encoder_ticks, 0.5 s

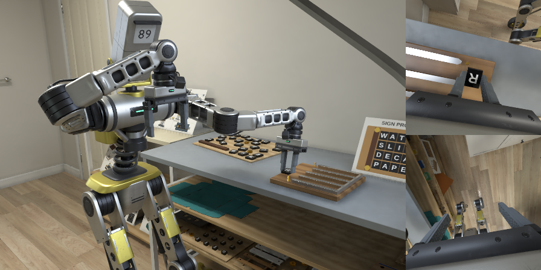R joints 108 33 -73 101 -69 112 -106, 386 -119 307, 0 0 -100, 0 -100 0, 110. L joints 81 -13 88 83 -78 -100 -161, 456 400 59, 0 -21 -98, -100 1 0, 33. Torso joints 401. Base. Camera 1125 -717 519, -69 68 -24, 71 70 -4
3277,2424,1212,3194,1265,3323,844,110,2975,1906,3051,2995,1163,908,218,33,401,0,0,2048

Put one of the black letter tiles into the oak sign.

3277,2425,1212,3195,1265,3323,844,110,2959,1907,3059,2986,1178,923,225,23,401,0,0,2048
